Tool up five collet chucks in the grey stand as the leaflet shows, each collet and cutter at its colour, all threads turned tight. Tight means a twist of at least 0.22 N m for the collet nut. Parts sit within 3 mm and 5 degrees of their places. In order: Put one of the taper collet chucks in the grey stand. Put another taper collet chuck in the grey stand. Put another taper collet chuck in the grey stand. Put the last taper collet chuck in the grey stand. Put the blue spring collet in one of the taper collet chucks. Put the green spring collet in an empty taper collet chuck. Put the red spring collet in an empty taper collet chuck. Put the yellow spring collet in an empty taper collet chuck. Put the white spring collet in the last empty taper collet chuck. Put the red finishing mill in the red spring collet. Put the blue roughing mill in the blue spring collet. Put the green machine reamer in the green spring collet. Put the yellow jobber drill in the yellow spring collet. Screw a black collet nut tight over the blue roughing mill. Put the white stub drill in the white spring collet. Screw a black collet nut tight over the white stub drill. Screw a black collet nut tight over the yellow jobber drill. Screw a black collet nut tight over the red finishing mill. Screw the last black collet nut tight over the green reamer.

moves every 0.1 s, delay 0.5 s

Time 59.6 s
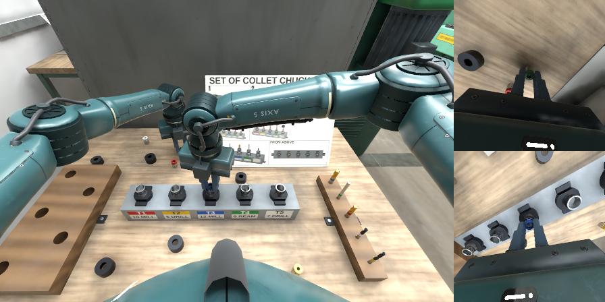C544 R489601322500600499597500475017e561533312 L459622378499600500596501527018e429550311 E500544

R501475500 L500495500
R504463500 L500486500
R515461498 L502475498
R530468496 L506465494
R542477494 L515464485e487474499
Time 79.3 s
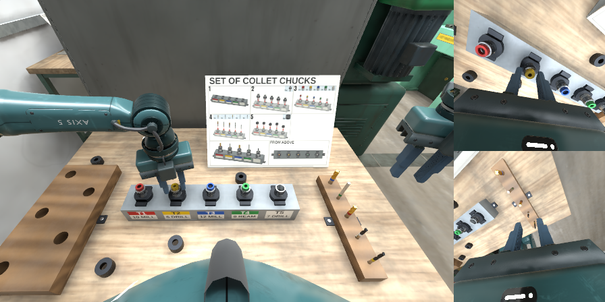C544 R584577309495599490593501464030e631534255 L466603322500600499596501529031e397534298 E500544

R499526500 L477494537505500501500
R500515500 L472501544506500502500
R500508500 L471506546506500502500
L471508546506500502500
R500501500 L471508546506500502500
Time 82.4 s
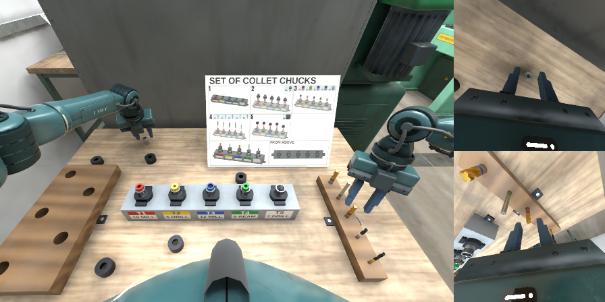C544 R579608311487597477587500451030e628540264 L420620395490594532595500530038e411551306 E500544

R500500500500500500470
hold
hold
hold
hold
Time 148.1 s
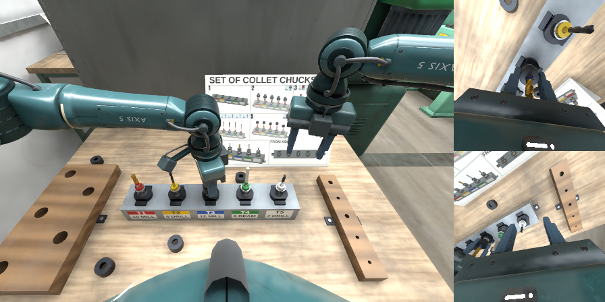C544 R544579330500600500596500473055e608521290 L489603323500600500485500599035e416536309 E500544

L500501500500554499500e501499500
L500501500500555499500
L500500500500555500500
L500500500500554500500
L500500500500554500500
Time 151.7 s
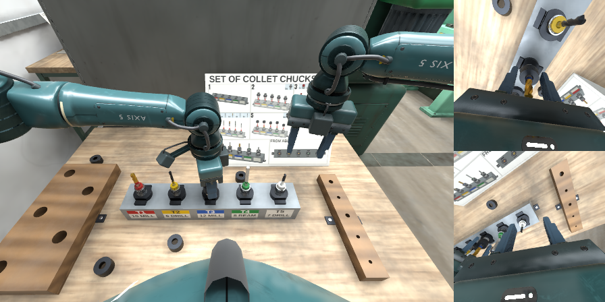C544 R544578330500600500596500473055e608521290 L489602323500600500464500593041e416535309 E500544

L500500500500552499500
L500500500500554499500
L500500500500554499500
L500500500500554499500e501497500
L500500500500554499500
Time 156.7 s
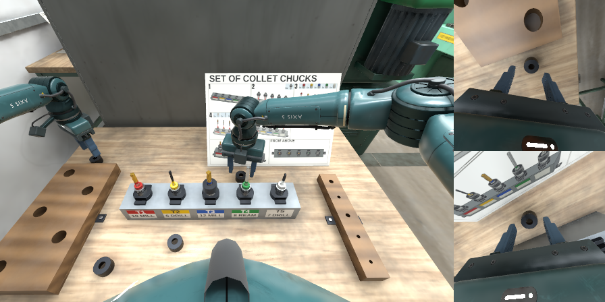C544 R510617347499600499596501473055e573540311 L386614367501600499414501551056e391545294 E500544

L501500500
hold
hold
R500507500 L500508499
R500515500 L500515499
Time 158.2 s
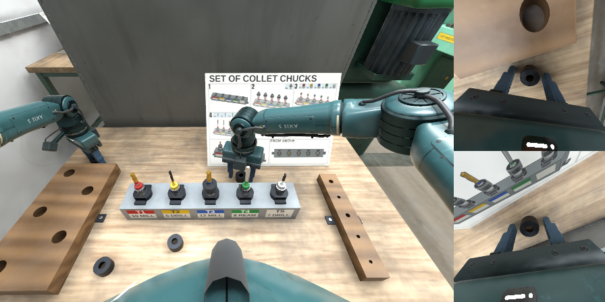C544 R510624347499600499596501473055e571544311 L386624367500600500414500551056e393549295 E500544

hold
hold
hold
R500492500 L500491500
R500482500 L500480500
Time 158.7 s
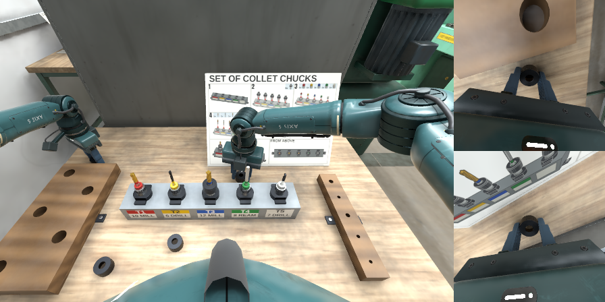C544 R510624347499600499596501473035e572544311 L386624367500600500414500551034e393549295 E500544

R500467501 L500464500
R501457499500499500500 L502453499500499500500
R506453494500494500500 L510454494500493500500
R511455488499486500500 L521460488500486500500
R518461481499476500500e525476490 L533470482500479500500e486480485
R524466475500469500500 L541479478499473500500e489484487
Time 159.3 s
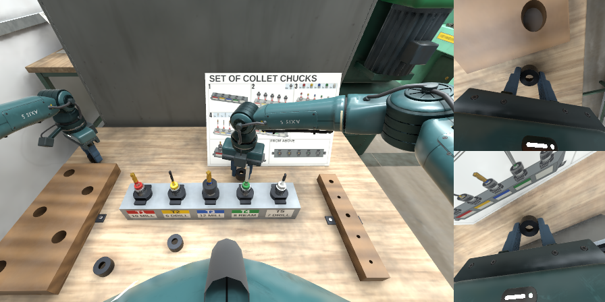C544 R510616347499600499596501473034e573540311 L386616367500600500414500551034e391545294 E500544

R528470471500465500500 L545485476499471500500e492487489
R529474470499462500500 L547487475500470500500e494491492
R529478470499462499500 L547488475500469499500
R527483471500465499500 L547488475500469499500
R520493478499474500500 L547489475499470500500
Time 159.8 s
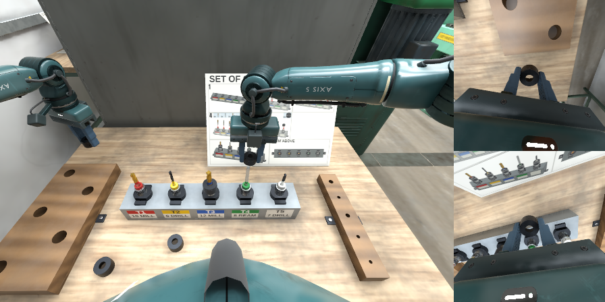C544 R520592337499600500599501514034e585527306 L401596358500600500401500517034e383534286 E500544

R512502487499484500500 L547488475499470500500
R506505494499492500500 L547489475499469499500
R502505498 L546489475500469499500e510489509
R500503500 L546488475500470500500e514486512
R500502501 L547488475499470500500e517486514
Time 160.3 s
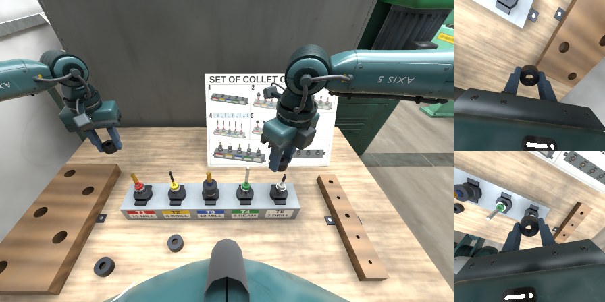C544 R532583324499600500576501565034e602524296 L424590346499600500406500466034e382530284 E500544

L546489476499470500500e520488516
R500500500 L543491477500471500500e521487515
L535496481500477500500
L525500486500483499500
L513503493500490499500
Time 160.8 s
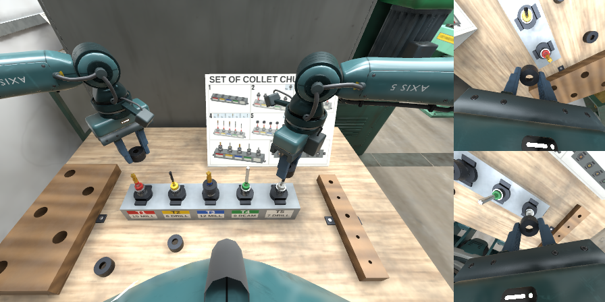C544 R534585323499600499571501570034e603525295 L449584332499600500440500420034e388524289 E500544

L504504498
L500503500
L500502500
hold
hold
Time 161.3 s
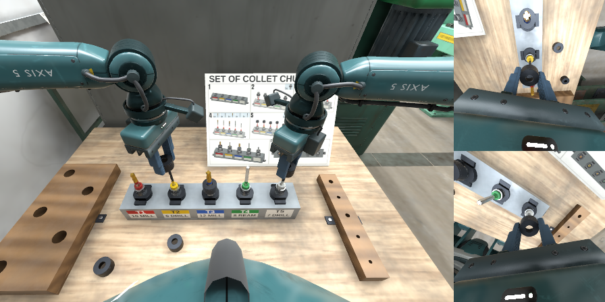C544 R534585323499600499571501570034e603525295 L466582323500600501473500404034e396519295 E500544

hold
R500504500 L500502501
R500508500 L499506501
R501513500 L499511501
R500516499 L500515500
R500518499 L501516500
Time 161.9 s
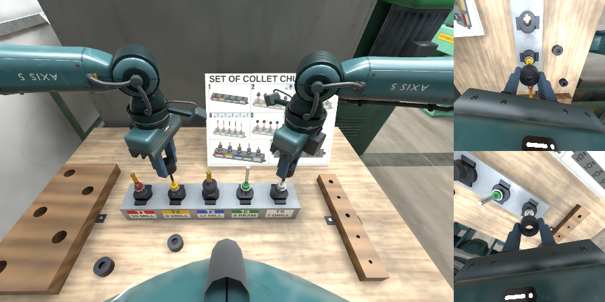C544 R534585323499600499571501570034e603525295 L466583323500600500474500404034e397520295 E500544

R500519500 L500517499
R500519500 L500520500
R500517500e498504502 L500522500
R500512500 L500519500
R500507500 L500515500
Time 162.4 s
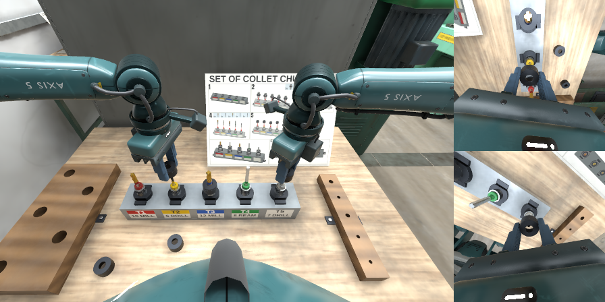C544 R534592322499600499571501570034e603529296 L466588323500600500474500404034e397523296 E500544

L500511499
R500501500 L500507500
hold
hold
hold
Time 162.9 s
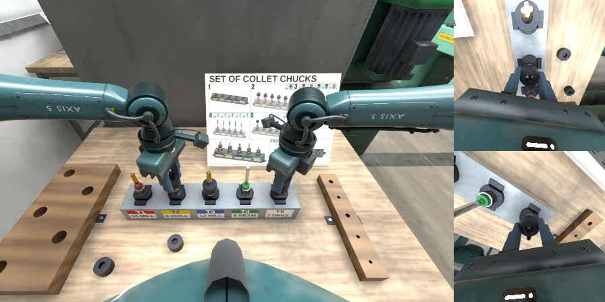C544 R534601323499600499571501570034e603531296 L466600323500600500474500404034e397528298 E500544

hold
hold
R500501500500522500500 L500501501499522500500
R500501500500544500500 L500501501500544500500e502499501
R500501500500552500500 L500501501500552500500
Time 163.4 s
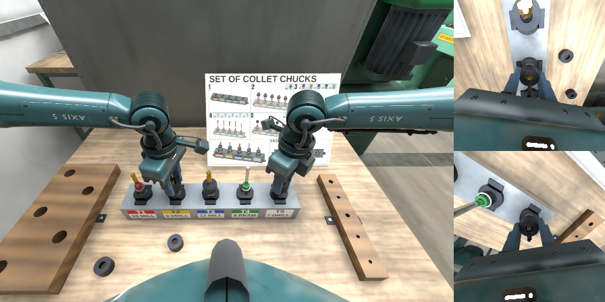C544 R534601323500600500571501570034e603531297 L466601323500600501474501404034e397529298 E500544

R500501500500553500500 L500501501500553500500
R500501500500553500500e499497500 L500501501500552500500
R500501500500552500500 L500501501500552500500
R500501500500552499500 L500501501500552500500e501501501
R500501500500553499500 L501501501501552500500
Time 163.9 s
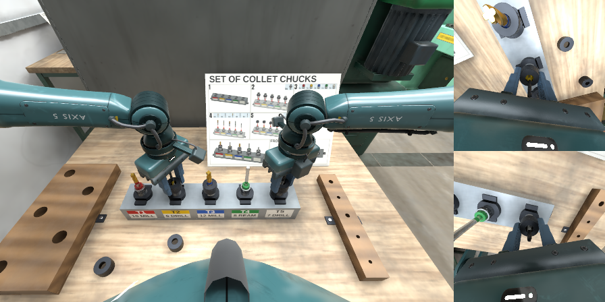C544 R534601323500600500597500525034e603532297 L466602323500600500429500430034e397529298 E500544

R500501500500553500500 L501501501501552500500
R500501500500553500500 L501501501500553500500
R500501500500553499500e498497501 L501501501500553500500e502499501
R500501501500553500500 L501501500501553499500
R500501501500553500500 L501501500501552499500
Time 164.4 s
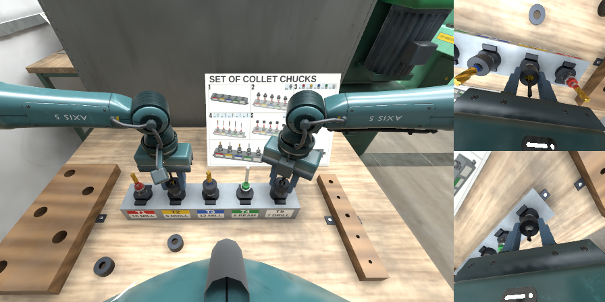C544 R534601323500600500574500432034e602531297 L466602323500600500402500520034e397530299 E500544

R500501501500553500500e497496501 L501501500500552500500
R500501501500553500500 L501501500500552500500
R500501501500553499500 L501501500500553499500
R500501501500552499500 L501501500500552499500e500501500
R500501501500552500500 L500501500500552499500
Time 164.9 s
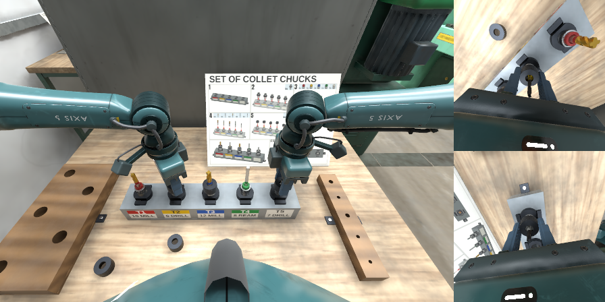C544 R534601323500600500482499402034e602530297 L466602323500600500464500593034e397531299 E500544

R501501501500553500500 L500501500500552499500
R501501501500554499500e499497500 L500501500500553499500
R501501501500553499500 L500501500500553499500e501501500
R501501501500553499500 L500501500499552499500
R501501500500553499500 L500501500499552499500
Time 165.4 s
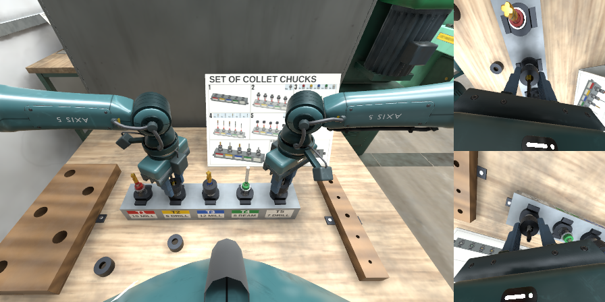C544 R534601323499600499408499461034e602529297 L466602323499600500558500582034e397532299 E500544

R501501500500553499500 L500501500500553499500e499499499
R501501500500552499500 L499501500500552500500
R501501500499553499500e497495501 L499501500499552500500
R501501500499553499500 L499501500499553500500
R501502500500550499512 L499502500500549500512
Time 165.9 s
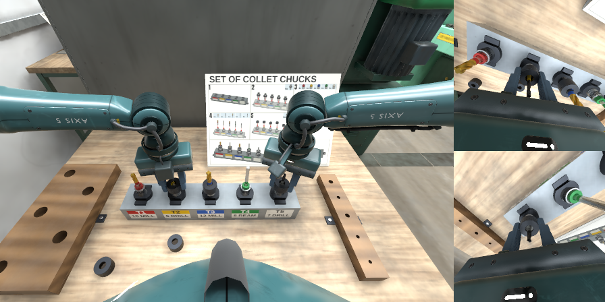C544 R534601323499600500418500557034e602528297 L466602323500600500600500496034e397532298 E500544

R501502500500531499500 L499502500500530500500
L499501500499511500500
hold
R500499500500500500500
L501500500
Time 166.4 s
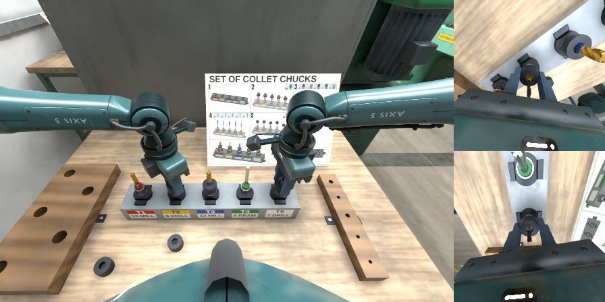C544 R534601323499600500501500600037e602527297 L466602323500600501553501415036e396533298 E500544

hold
hold
hold
R500500500500477500500 L500500500500477500500
R500500500500454500500 L500500500500453500500e501497500
R500500500499445500500 L500500500500445501500
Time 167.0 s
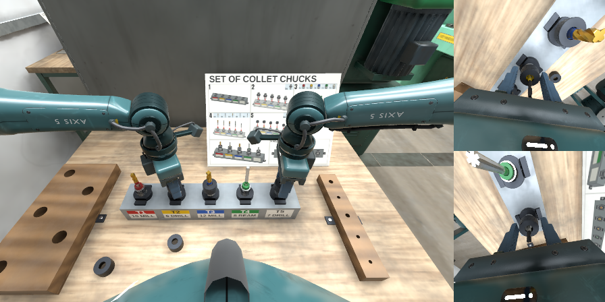C544 R534601323500600500511500599046e601527297 L466602323500600500545500411046e396533298 E500544

R499500500499445500500e499500501 L501500499500445501500
R499500501500445501500 L501500500500445500500
R499500501500444501500 L500500500500445500500
R500500500500445500500 L500500500500445500500
R500500500500445500500e500500500 L501500500500445500500e500497500
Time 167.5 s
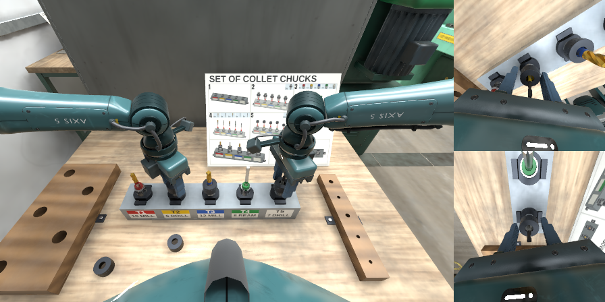C544 R534601323500600499448501586046e602527297 L466602323499600500590501456046e397532298 E500544

R500500499500445500500 L501500500500444500500
R500500500500445500500 L500499501500445500500
R500500500499445501500 L500500501500445500500
R499500500499444501500 L500500501500444501500e502496501
R500500499500445500500 L500500500500445501500
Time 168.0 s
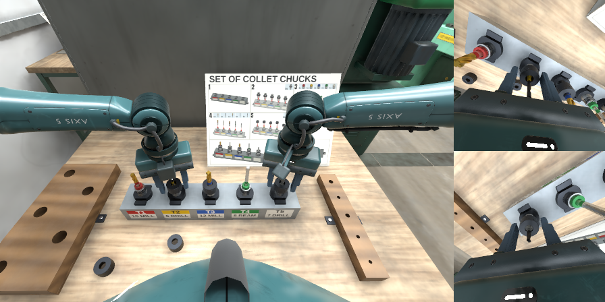C544 R534601323500600499400500509046e602528297 L466602323500600500588500547046e397532298 E500544

R500500499500445500500e500499500 L500499500500445500500
R500500500500445500500 L500500500500445500500
R499500500500445501500 L499500500500445500500
R500500500499444501500 L500500500500445500500e501496500
R501499500500445500500 L500500500500445500500
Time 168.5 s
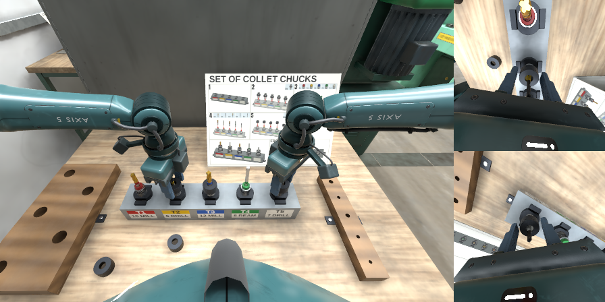C544 R534601323500600499443499418046e602530297 L466602323499600500504500600046e397531299 E500544

R500500500500445500500 L500500501500445500500
R500500500500444500500e500499500 L499500500500444501500
R500500500500445500500 L499500500500445501500
R500500500500445500500 L500500500500445500500e501497500
R500500500499445500500 L500500500500445500500
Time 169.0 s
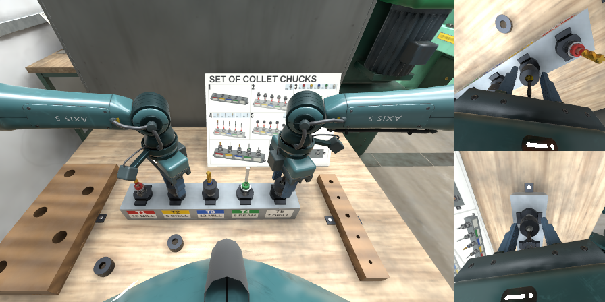C544 R534601323500600499542500409046e602531297 L466602323500600500416500554046e397530298 E500544

R500500500499446500500 L500499500500445500500
R500500500500445501500 L500499499500445500500
R500499500500445501500e500499500 L500500500500445500500e502496500
R500500500500445500500 L500500500499445501500
R500500501500449500478 L500500500499449500478
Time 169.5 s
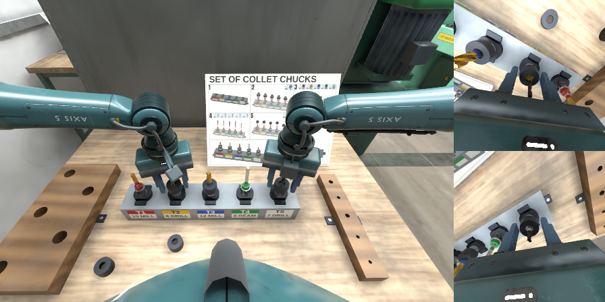C544 R534601323500600499600500491046e602532297 L466602323500600500411500453046e397529298 E500544

R500500500500469500500 L500500500500470500500
R500500500500491500500
R500500500500503500500 L501500500500502500500
R500500500500510500500 L501500500500509500500
R500500500500527500500 L501500500500528500500
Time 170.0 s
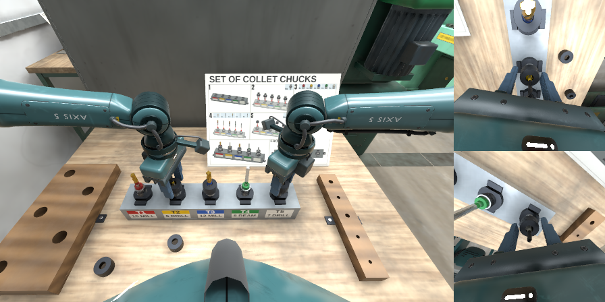C544 R534601323500600499560501580044e603532297 L466602323500600500494500400045e398528298 E500544

R500500500500545500500e499497500 L500500500500546500500e500500500
R500500500500553500500 L500500500500553500500
R500500500500554499500 L500500500500554500500
R500500500500555499500e498497501 L500500500500554500500
R500500500500554500500 L500500500500554500500
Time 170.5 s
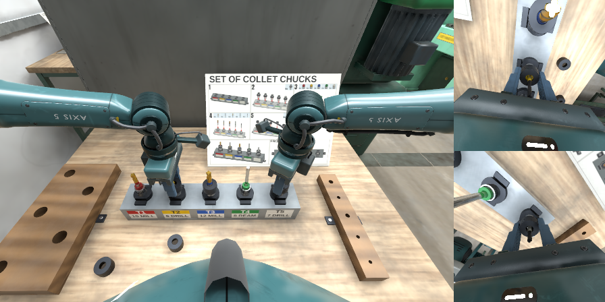C544 R534601323500600500569501573035e603533297 L466602323500600500482500402034e398529298 E500544

R500500500500555500500 L500500500500555500500e500499500
R500500500500555500500 L500500500500555500500
R500500500500554499500 L500500500500555500500
R500500500500555499500e500496500 L500500500500555500500
R500500500500555500500 L499500500500554500500
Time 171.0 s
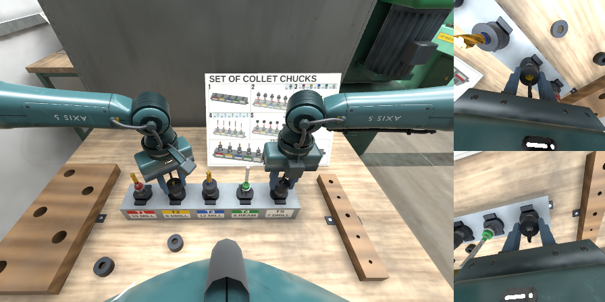C544 R534601323500600499598500480035e602531297 L466602323500600500407500463034e397530298 E500544

R500500500500555500500 L499500500500554500500
R500500500500554499500e499497500 L499500500500555500500e499499500
R500500500500554499500 L499500500499554499500
R500500500500555499500 L499500500499555500500
R500500500500555499500e500498500 L500500500500555500500
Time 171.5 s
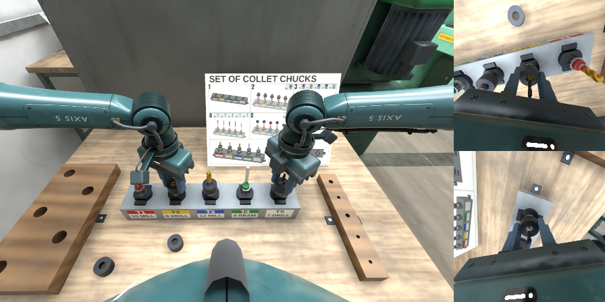C544 R534601323500600499533499406035e602530297 L466602323500600500421499561034e397531298 E500544

R500500500500555499500 L500500500500555500500
R500500500500555499500 L500500500500554499500e501498500
R500500500500554500500 L500500500500554499500
R500500500500555500500e498494500 L500500501500555500500
R500500501500555499500 L500500501500555500500
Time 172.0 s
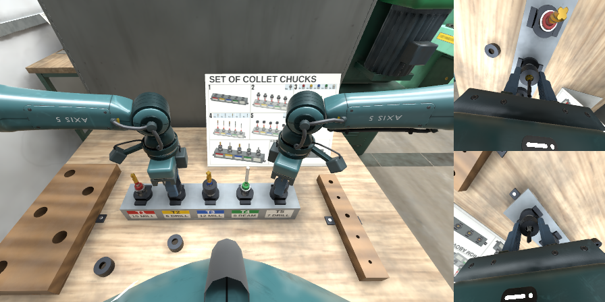C544 R534601323500600499436499423035e602530297 L466602323500600500512500599034e397532298 E500544

R500500501500555499500 L500500501500555499500
R500500501500555500500 L500500501500554499500
R501500500500554499500 L500500501500554500500e500498500
R501500500500554499500 L500500501501555500500
R501500500500554499500e499495500 L500500501501554499500
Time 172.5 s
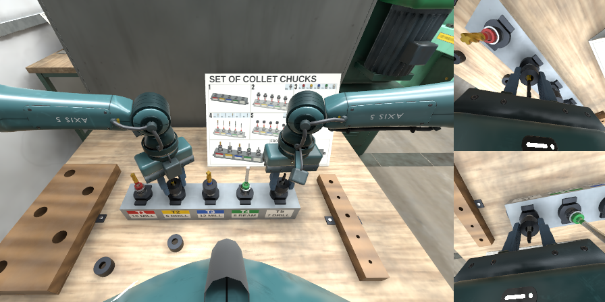C544 R534601323500600499404500526035e602528297 L466602323500600500595500531034e397532299 E500544

R501500500500555499500 L500500501500555500500
R501500500500551499511 L501500501500551500512
R501500500500532500500 L501500501500531500500
L500500500500511500500
R500500500500502500500
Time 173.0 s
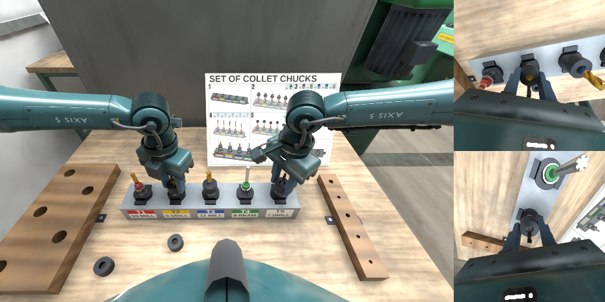C544 R534601323499600499463501593035e602527297 L466602323500600500582500443034e397532298 E500544

hold
hold
hold
R500500500500476500500 L500500500500477500500
R500500500500453500500e499500501 L500500500500454500500e500497499
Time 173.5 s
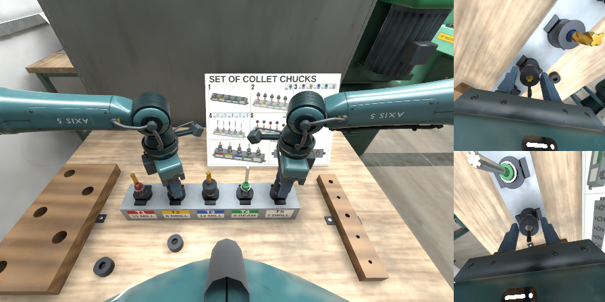C544 R534601323499600499512501599046e602527297 L466602323500600500545500411046e397533298 E500544

R500500500500446500500 L500500500500446500500
R500500500500445500500 L501500500500445500500
R500500500500445500500 L501500500500444500500
R500500500499445500500 L500500500500444501500e500496500
R500500500499445500500 L500500500500445501500
R500500500500444501500e499500500 L500500500500445500500
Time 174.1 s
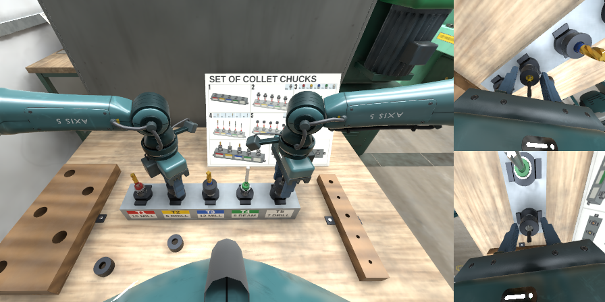C544 R534601323500600499467500594046e601527297 L466602323500600500579500439046e397532298 E500544

R500500500500445501500 L500500500500445500500
R500500500500445500500 L499500500500445500500
R500500500500444500500 L500500500500445500500e501497500
R499500500500445501500 L500500500500445500500
R500500500499445501500 L500500500500445500500
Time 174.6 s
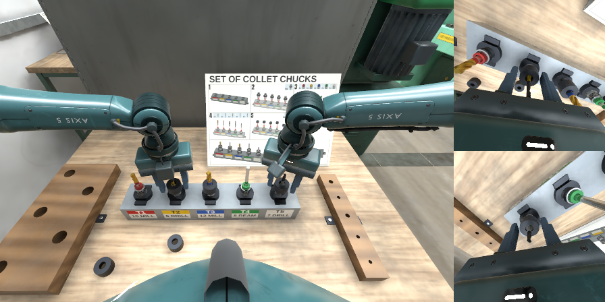C544 R534601323500600499402500520046e602529297 L466602323499600500593500537046e397532298 E500544

R500500500499445500500e501500500 L500500500500444500500
R500500500500445500500 L500500500500445501500
R500500500500445500500 L500500500500445501500
R500500500500445500500e500500500 L500500500500445500500e501497500
R500500500500445501500 L500500500500445500500
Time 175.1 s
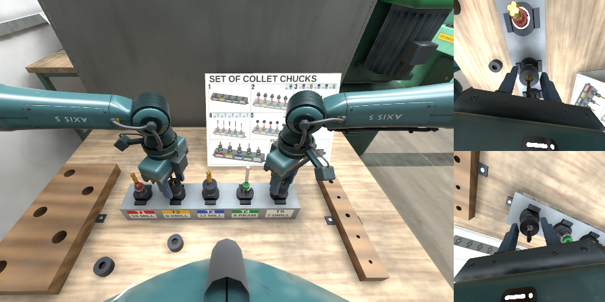C544 R534601323500600499434499425046e602530297 L466602323500600500514500599046e397531298 E500544

R500500500500445501500 L500500500500445500500
R500500500500445500500 L500500500500445500500
R500500500500444500500e499500501 L500500500500444500500e502496500
R500500500499445500500 L500500500500445500500
R500500500499445500500 L500499500500445501500
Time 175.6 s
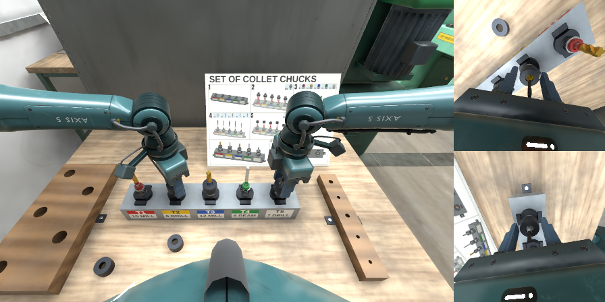C544 R534601323500600499532499405046e602530297 L466602323500600500421500562046e397530298 E500544

R500501500500445500500 L500500500500445501500
R500500500500445501500e499499500 L500500500500445500500
R500500500500445500500 L500500500500445500500e501497500
R500500500500445500500 L500500500500445500500
R500500499499449500479 L500500500500449500478
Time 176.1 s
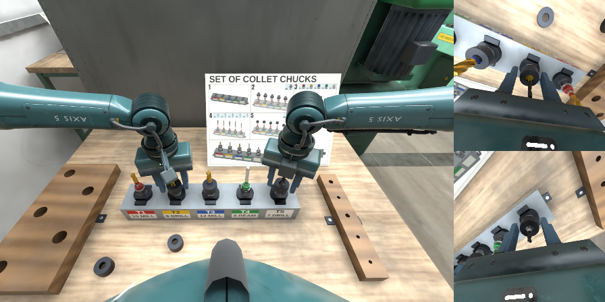C544 R534601323500600499598500480046e602532297 L466602323500600500407500463046e397530298 E500544

R500500500500470500500 L500500500499469500500
L500500500499491500500
R500500500500502500500 L500500500500503500500
R500500500500510500500 L500500500500510500500
R500500500500527500500 L500500500500527500500e500499500
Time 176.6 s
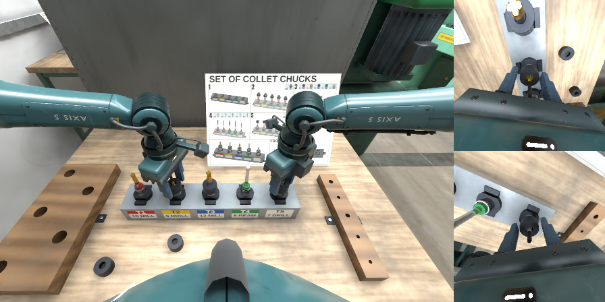C544 R534601323500600499561501580040e603532297 L466602323500600501493501400046e397529298 E500544

R500500500500545500500 L500500500500545500500
R500500500500553500500e499497500 L500500500500553500500
R500500500500554499500 L500500500500554500500
R500500500500554499500 L500500500500554500500e500499500
R500500500500555499500 L500500500500555499500
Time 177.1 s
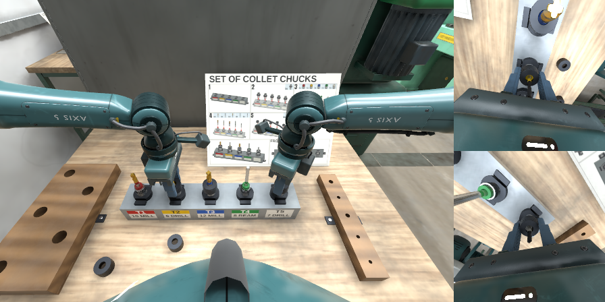C544 R534601323500600499563501578035e603532297 L466602323500600500490500401035e398529298 E500544

R500500500501554499500 L500500500500555499500
R500500500500555499500e500496500 L500500500500555499500
R501500500500555500500 L500500500500554500500
R501500500500555499500 L500500500500555500500
R500500500500554499500 L500500500500555499500e501500500
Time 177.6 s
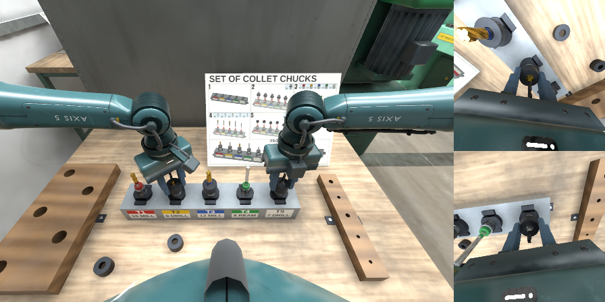C544 R534601323500600499599500490035e602531297 L466602323500600500411500454035e397529298 E500544

R500500500500555499500 L500500500500554499500
R500500500500554499500e498497501 L500500500500554499500
R501500500500554499500 L500500500499555500500
R501500500500555499500 L500500500499555500500
R501500500500555500500e499497500 L500500500500554499500
